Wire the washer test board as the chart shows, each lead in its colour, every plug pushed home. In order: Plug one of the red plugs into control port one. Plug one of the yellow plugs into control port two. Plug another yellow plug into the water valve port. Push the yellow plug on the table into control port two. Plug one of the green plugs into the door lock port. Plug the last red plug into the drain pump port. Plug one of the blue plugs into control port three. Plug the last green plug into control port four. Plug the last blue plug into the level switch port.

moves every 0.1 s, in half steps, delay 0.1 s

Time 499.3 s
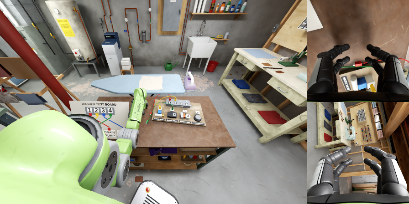C545 R678550284580511559521403489030t518477647i518523647m482523647r482477647e579600228 L473676397501597523528478593040t519528646i518472646m482472646r482528647e462626307

L498472500
L500484500
hold
hold
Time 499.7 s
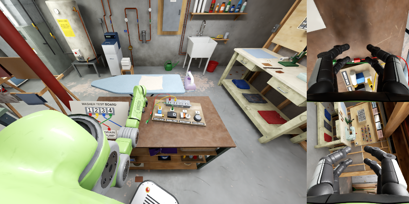C545 R678550284580511559521403489030t518477647i518523647m482523647r482477647e579600228 L473673397501597523528478594040t519528646i518472646m482472646r482528647e462625307

hold
L498498498
L500500496t500502500i500497500m500497500r500503500
L508504496500498500500
L520510494t500502500
L530516494500496500500
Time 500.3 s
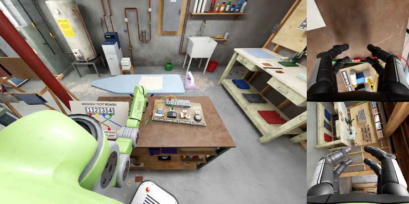C545 R678550284580511559521403489030t518477647i518523647m482523647r482477647e579600228 L475674397501597523527478594044t519530646i518470646m482470646r482530647e463625307

L536520492500494500500
L540526492498492500500
L538532492
L524534494
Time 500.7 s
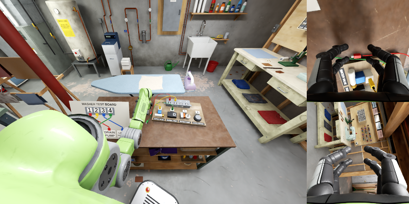C545 R678551284580511559521403489030t518477647i518523647m482523647r482477647e579600228 L483680395499598521523479595045t519531646i518469646m482469646r482531647e467626307

L510536496
L500530498
L498520498
L498510498502498500500
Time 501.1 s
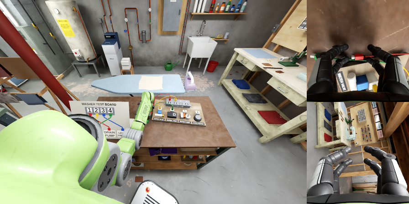C545 R678550284580511559521403489030t518477647i518523647m482523647r482477647e579600228 L484687395500598521523479595045t519531646i518469646m482469646r482531647e467628306

hold
hold
Lt500497500i500503500m500503500r500496500
Lt500495500i500505500m500504500r500495500
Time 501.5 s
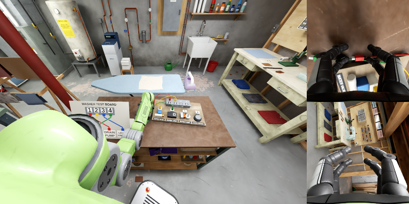C545 R678551284580511559521403489030t518477647i518523647m482523647r482477647e579600228 L485687395499598522522479595043t519529646i518470646m482470646r482529647e467628306

Lr500495500
Lt500495500i500505500m500504500r500495500
Li500504500m500504500
Lt500499500i500501500m500501500r500499500
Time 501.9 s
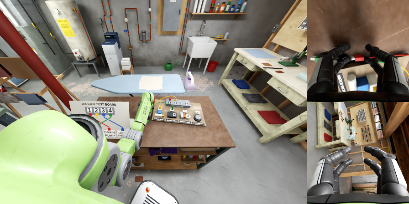C545 R678550284580511559521403489030t518477647i518523647m482523647r482477647e579600228 L485687395499598522522479595033t519524646i518475646m482474646r482525647e467628306

Lt500493498i500510497m500510498r500489497
Lt500486496i500520494m500520494r500479493
Lt500484494i500523491m500524491r500475490
Lt500505502i500494503m500501501r500500501
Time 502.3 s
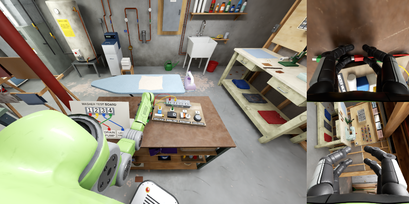C545 R678550284580511559521403489030t518477647i518523647m482523647r482477647e579600228 L485687395499598522522479595004t519512643i518492642m482476646r482522646e467629306

hold
Li500483506m500501501r500501500
hold
Lt500497500i500504500r500498499
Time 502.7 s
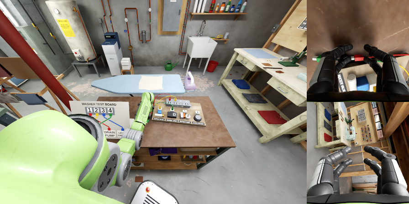C545 R678550284580511559521403489030t518477647i518523647m482523647r482477647e579600228 L485687395499598522522479595028t519522647i518478647m482475647r482524647e467628306

Lt500495500i500505500m500501500r500499500
Lt500495500i500505500
Li500501500m500502499
Lt500492497i500513495m500516495r500485496
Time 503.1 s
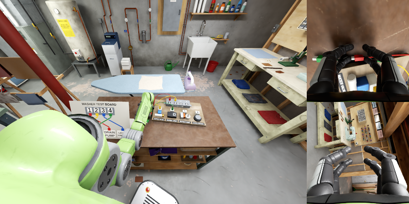C545 R678550284580511559521403489030t518477647i518523647m482523647r482477647e579600228 L485687395499598522522479595019t519517647i518483647m482475647r482524647e467628306

Lt500481491i500528486m500532486r500469487
Lt500472484i500540475m500545475r500456475
Lt500477486i500532478m500546473r500454473
Lt500481489i500525484m500540477r500461478
